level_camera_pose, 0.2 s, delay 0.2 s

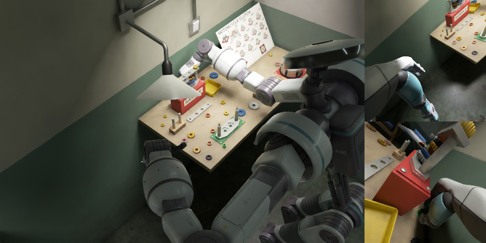R -75 1391 1592, -26 96 7, -79 -17 -59, 14, tips 21 34 153, 23 82 155, 9 55 93. L -159 1193 810, 15 97 -20, 58 -25 -78, 119, tips 22 14 152, 30 -130 154, 6 -130 154. Base. Camera 1428, -5 73 68, 100 6 0
R481848648474596507421483441014t500500500i500500500m500500500 L460798453515597480558475422119t500500500i500500500m500500500 B500500500

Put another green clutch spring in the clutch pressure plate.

R481851648474596507421483441015i500501500
